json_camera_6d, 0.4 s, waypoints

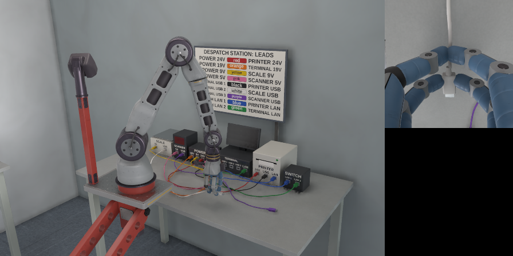R 93 275 1659, 4 95 31, 41 -30 86, 0, tips 18 -5 144, 18 5 144, -18 13 145, -18 -14 145. Base. Camera 1661, -4 -95 -31
{"arm": {"position": [0.093, 0.275, 1.659], "rotation": [-0.912, -0.094, 0.400, 0.409, -0.300, 0.862], "gripper": 0.000, "thumb": [0.018, -0.005, 0.144], "index": [0.018, 0.005, 0.144], "middle": [-0.018, 0.013, 0.145], "ring": [-0.018, -0.014, 0.145]}, "base": [0.000, 0.000, 0.000]}

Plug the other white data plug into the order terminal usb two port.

{"arm": {"position": [0.113, 0.237, 1.754], "rotation": [-0.995, 0.064, -0.075, -0.092, -0.311, 0.946], "gripper": 0.000, "thumb": [0.018, 0.012, 0.135], "index": [0.018, -0.020, 0.129], "middle": [-0.018, -0.015, 0.130], "ring": [-0.018, 0.015, 0.131]}, "base": [0.000, 0.000, 0.000]}
